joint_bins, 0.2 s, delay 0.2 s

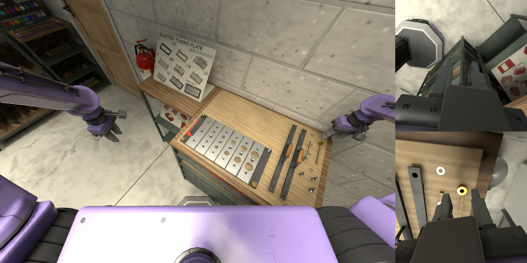R joints 144 63 -5 70 -30 -71 15, 436 -645 71, 0 0 -100, -31 -95 0, 34. L joints 159 13 -14 122 -1 -41 90, 409 354 131, -1 0 -100, 100 -4 -1, 28. Torso joints 788. Base. Head 0 58. Camera 119 0 629, 53 0 -85, 0 -100 0

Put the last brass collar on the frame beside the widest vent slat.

119 129 132 127 127 134 125 91 128 128 128 128 128 128 128 77 128 128 128 128 128 128
